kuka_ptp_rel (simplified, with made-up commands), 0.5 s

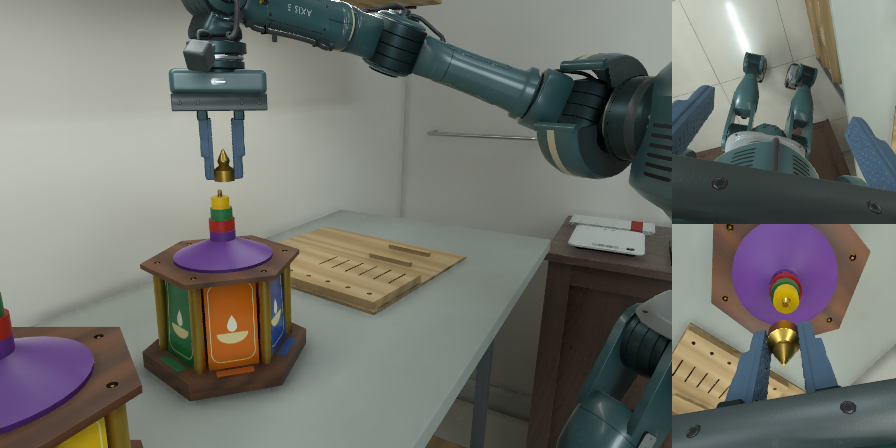R joints 116 37 -113 55 -70 97 -61, 576 -351 251, -1 -1 -100, 97 -26 -1, 24. L joints 154 11 -112 77 -29 101 -121, 352 26 451, 0 0 -100, 0 -100 0, 110. Torso joints 377. Base. Camera 749 263 345, -46 -85 -26, -88 48 1

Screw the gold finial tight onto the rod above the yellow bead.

R: PTP_REL {A1 -1.49, A2 -3.51, A3 0.81, A4 -3.92, A5 0.71, A6 0.03, A7 -0.10}
R: GRIP(0.0)
